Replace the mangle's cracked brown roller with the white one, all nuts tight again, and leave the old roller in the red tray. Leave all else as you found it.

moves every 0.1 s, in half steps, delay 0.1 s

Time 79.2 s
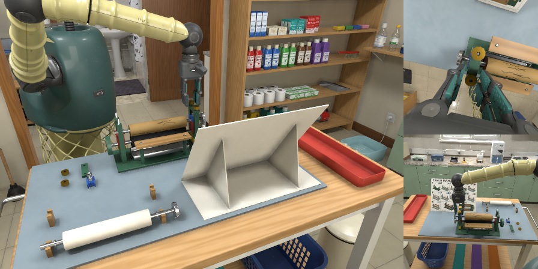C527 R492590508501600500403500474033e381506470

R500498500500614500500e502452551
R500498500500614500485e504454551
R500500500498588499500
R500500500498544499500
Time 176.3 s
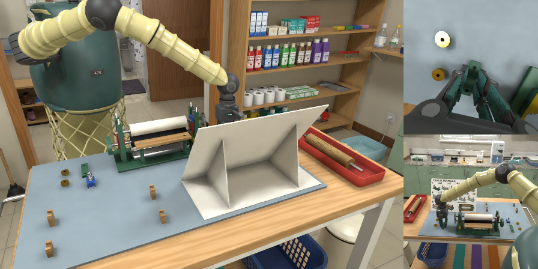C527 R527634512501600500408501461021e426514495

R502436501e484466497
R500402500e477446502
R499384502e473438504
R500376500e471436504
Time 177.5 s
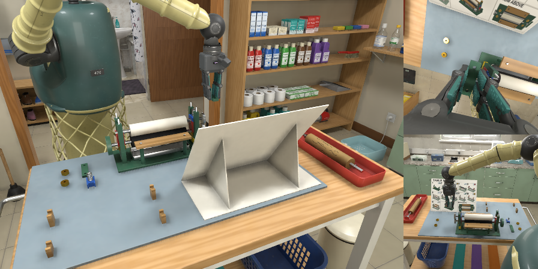C527 R506583503502600499408501461021e394477485

R449520480
R476518491
hold
hold
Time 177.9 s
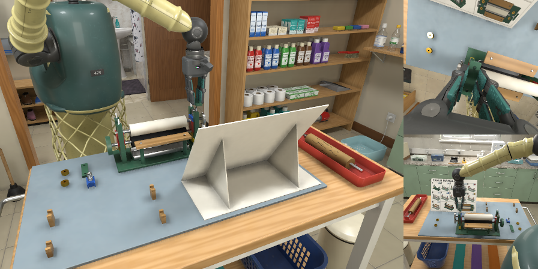C527 R497586499501600500408501461021e389475482

R499498502
hold
hold
R500500500
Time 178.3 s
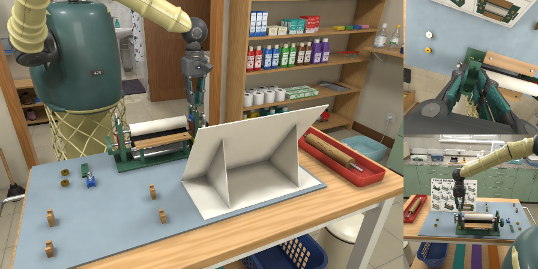C527 R496586498501600500408500461021e389475482

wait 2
R496500507
R494502513
R494502516
R495502512
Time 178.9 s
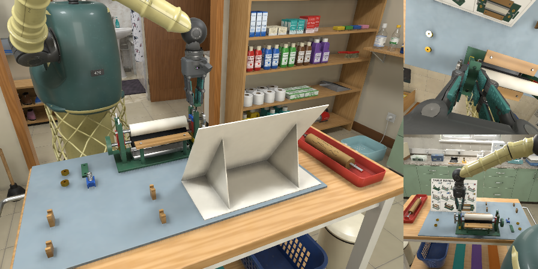C527 R496586500501600499408500461021e389474483

R496504507
R499506504
R500510503
R500514500
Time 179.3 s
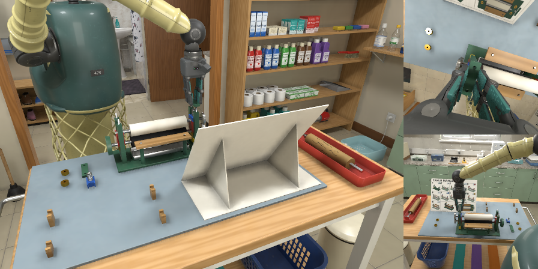C527 R495587502501600500408500461021e390475483

R500510500
hold
R499498502
Re496506492
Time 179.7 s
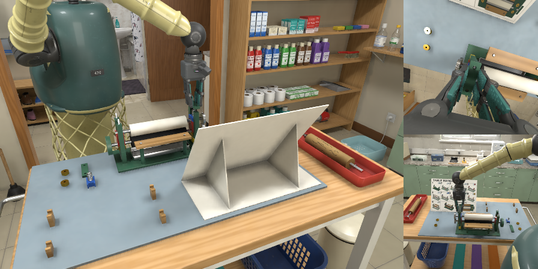C527 R495589502501600500408500461021e390475483

hold
hold
hold
hold
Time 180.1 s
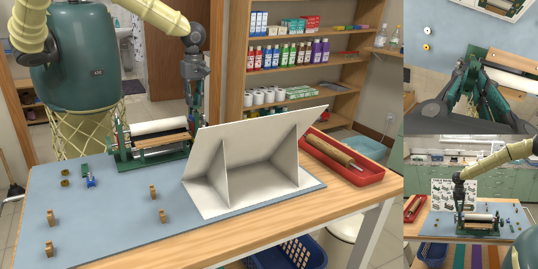C527 R495589502501600500408501461021e390476482

R500514500
R500528500500498500515
R500522500
R500506500
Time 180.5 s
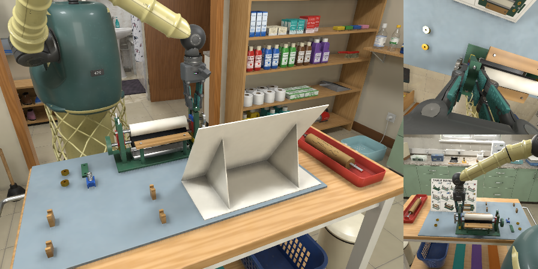C527 R495593502500600500408500460030e391477482

hold
hold
R502500501
hold
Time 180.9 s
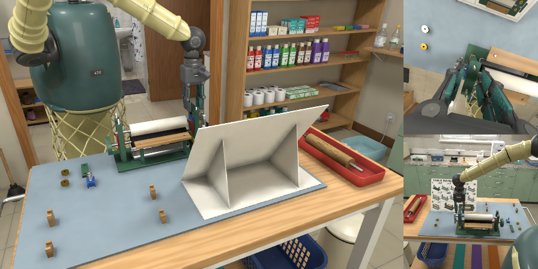C527 R495593502501600500408500460037e391477482

hold
hold
R509470502
R525444505500500500503
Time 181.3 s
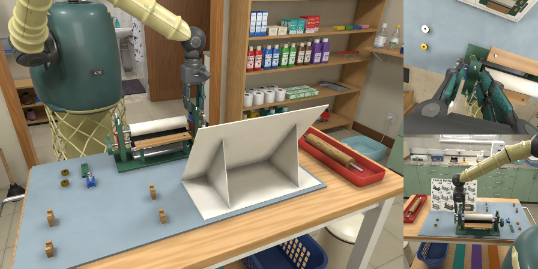C527 R496591502501600500408500460037e391477483

R565452518e535510524
R606482532500500500505e578542534
R632502535e601560548
R635508535e604568556
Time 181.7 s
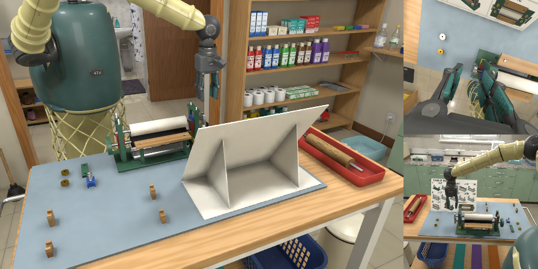C527 R511584506501600500408501460043e399479487

R628518537e603580561
R618538534500500497503e599588560
R593578526e582592545
R561612517e562590526
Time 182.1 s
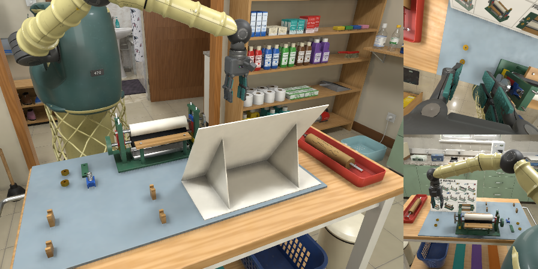C527 R537590514500600501408500460046e420496500

R529628509e542580509
R506628502e528570498
R499614502e519558495
R499590502e513544497
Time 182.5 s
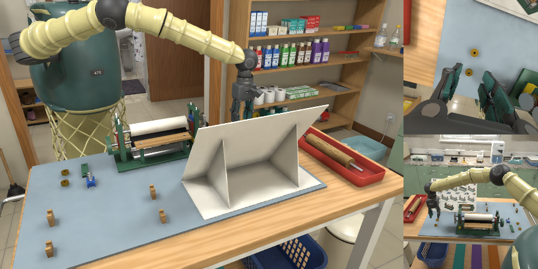C527 R543619516500600500408500460046e431517503

R499552502e508526499
R497518500e504510498
hold
R500500500
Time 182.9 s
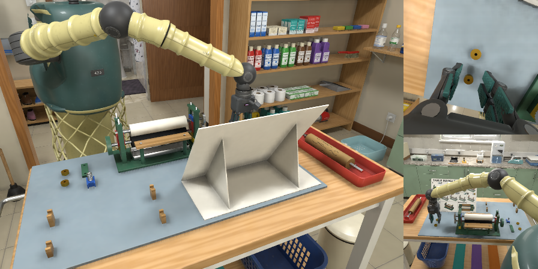C527 R543625516501600500408501460046e432521503

hold
hold
R494514516500500500495
R488530529500500500492e504512498
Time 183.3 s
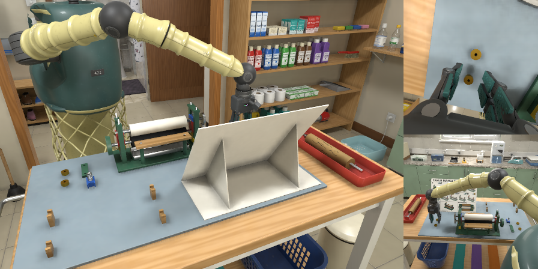C527 R543626516501600500408501460046e432521503

R492538525e504522495
R498532509e505522497
R500520500
hold
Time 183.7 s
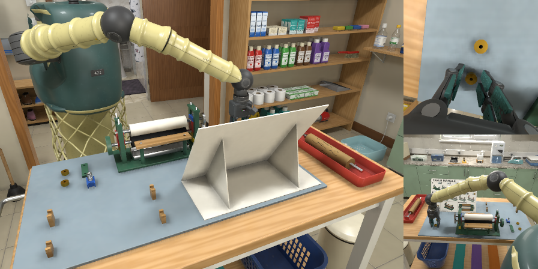C527 R541633520501600500408501460038e433525503

hold
R500498500500500500474
R500500500
hold
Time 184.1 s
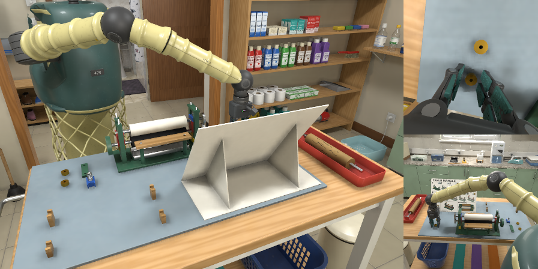C527 R542633520501600500408501460026e433525503

hold
hold
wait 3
R500468500500478500500
R500434500500452500500e483474483
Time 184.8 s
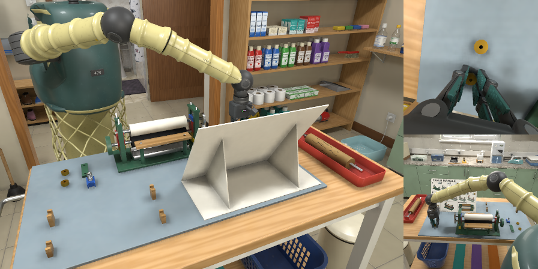C527 R541633520501600500409501458020e433524503

R499414502500426500500e472494456
R497414500502406501500e476506454
R501416496502396501500e479498466
R503414500502396501500e486486483
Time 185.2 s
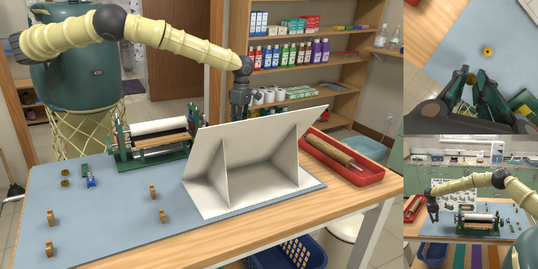C527 R541617520501600500440501420020e429522496

R500414503500396500500e488484487
R497416500500394500500e488482490
R490424497502392501500e486484486
R483432496500392503500e481484482
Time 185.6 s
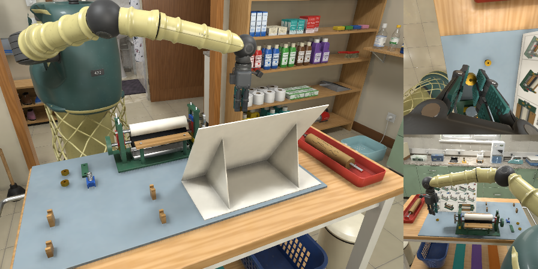C527 R541597520501600501524501403020e425518491

R473440495500392500500e475484471
R458452494500390500500e464484459
R447462489502390501500e459492450
R433474486502386501500e451496440
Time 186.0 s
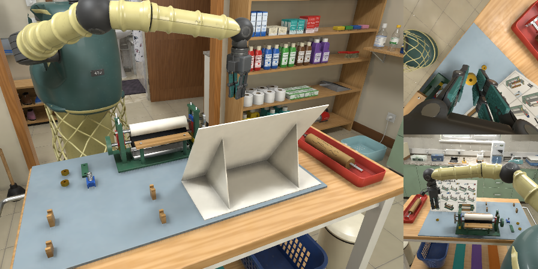C527 R534585518500600500587500451020e417514483

R422484484500384503500e440500434
R413494482500384503500e436506430
R409498481500384503500e431512429
R406500481503384503500e427512431
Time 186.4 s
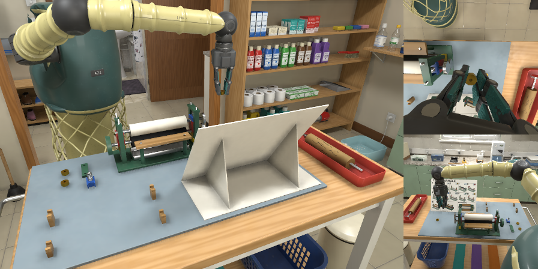C527 R517582514500600499594500534020e404515468

R408502482502384504500e428516437
R409502484500386503500e431520442
R415506486500392503500e433524446
R429514488502406504500e447526458
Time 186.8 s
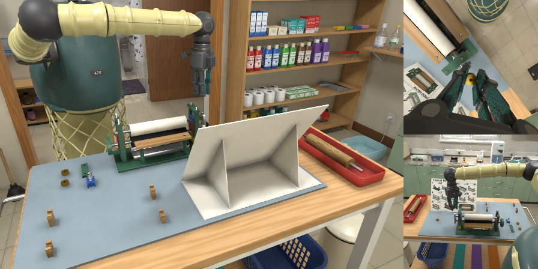C527 R497582510500600499536501593020e389519454

R451522490502424504500e463526469
R475518495502458501500e480518483
R493506499500486500500
hold
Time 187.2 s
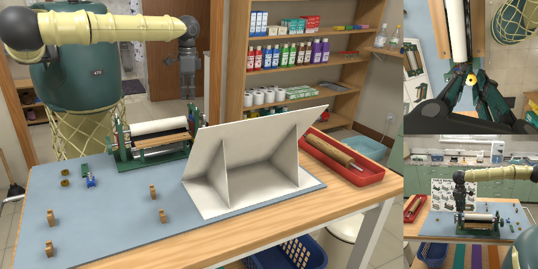C527 R489585508500600499492501600020e384522450

hold
hold
hold
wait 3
R507502501
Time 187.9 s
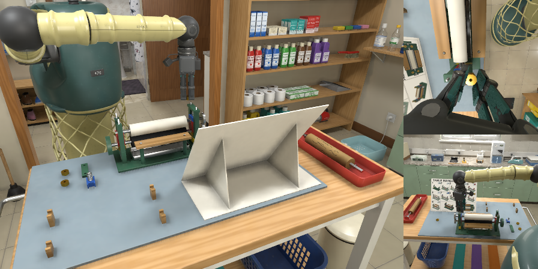C527 R489585508500600499492501600020e384522450

R513502500
R514504502
R512504502
R507504501
